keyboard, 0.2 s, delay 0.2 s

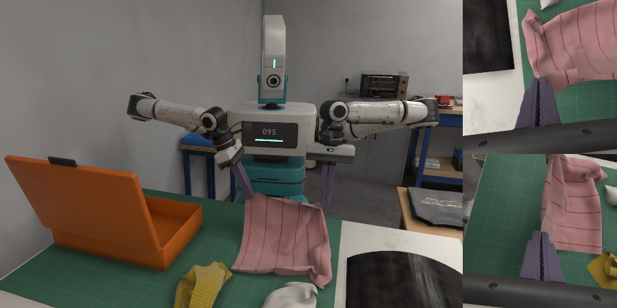R 50 475 936, 41 90 -12, -28 0 -96, 2. L 267 466 869, -6 98 -20, -96 0 28, 2. Base. Camera 629, 0 34 94, 100 1 0

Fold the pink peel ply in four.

R> d6 f15 w14 q1 j1 x2 L> d5 f16 w15 i2 l1 z3
